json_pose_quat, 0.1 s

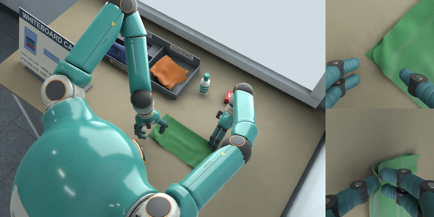R 479 -77 29, -62 -18 -77, -74 -19 64, 3, tips 0 -11 144, 12 9 145, -12 9 145. L 315 104 46, 11 -11 -99, 85 -51 15, 49, tips 0 34 145, 12 -33 146, -12 -33 146. Base. Camera -79 -410 1264, 34 40 -85, 79 -62 3
{"right": {"position": [0.479, -0.077, 0.029], "rotation": [0.277, 0.746, -0.571, -0.201], "gripper": 0.003, "thumb": [0.000, -0.011, 0.144], "index": [0.012, 0.009, 0.145], "middle": [-0.012, 0.009, 0.145]}, "left": {"position": [0.315, 0.104, 0.046], "rotation": [0.075, 0.868, 0.490, 0.021], "gripper": 0.049, "thumb": [0.000, 0.034, 0.145], "index": [0.012, -0.033, 0.146], "middle": [-0.012, -0.033, 0.146]}, "base": [0.000, 0.000, 0.000]}

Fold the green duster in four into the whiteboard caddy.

{"right": {"gripper": 0.019, "thumb": [0.000, -0.018, 0.146], "index": [0.012, 0.017, 0.146], "middle": [-0.012, 0.017, 0.146]}, "left": {"position": [0.315, 0.104, 0.054], "rotation": [0.074, 0.868, 0.490, 0.021]}}
